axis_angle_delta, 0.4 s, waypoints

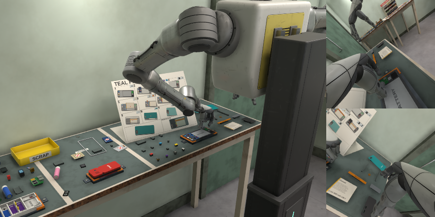R 370 -468 131, 0 0 -100, 100 -3 0, 104, tips 9 -10 133, 25 112 135, 7 113 135, -11 113 131. L 416 -226 25, -1 -11 -99, 3 99 -11, 10, tips 17 -33 123, 18 -71 123, 7 -47 80, -11 -44 71. Base. Camera -518 901 697, 69 -62 -37, -66 -75 2

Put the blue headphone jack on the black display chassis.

right position: 0.0 0.0 0.0; index: 0.0 0.0 0.0; middle: 0.0 0.0 0.0; ring: 0.0 0.0 0.0
left position: 0.9 0.4 2.8; rotation: 1.00 0.01 0.01 5.8; gripper: 1.2; thumb: 0.0 0.3 -0.1; index: 0.0 0.0 0.0; middle: 0.0 0.0 0.0; ring: 0.0 0.0 0.0
